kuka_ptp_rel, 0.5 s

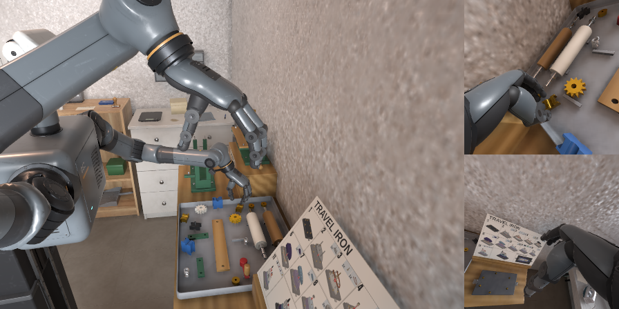R joints 39 122 10 120 111 -96 62, 413 -331 589, 0 0 -100, 91 -42 0, 96, tips 17 -13 122, 29 106 123, 6 107 125, -18 107 121. L joints 19 48 -26 99 50 -60 2, 597 268 60, -6 3 -100, -88 46 7, 29, tips 17 -24 124, 26 -69 125, 6 -69 124, -15 -70 121. Torso joints 756. Base. Camera 340 -730 775, 20 88 -44, 97 -22 1

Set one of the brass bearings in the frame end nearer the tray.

R: PTP_REL {A1 0.07, A2 -0.07, A3 -0.08, A4 -0.01, A5 -0.06, A6 -0.03, A7 -0.02}
L: PTP_REL {A1 0.09, A2 -0.56, A3 -2.42, A4 1.66, A5 -6.60, A6 0.10, A7 2.25}
L: GRIP(28.9)
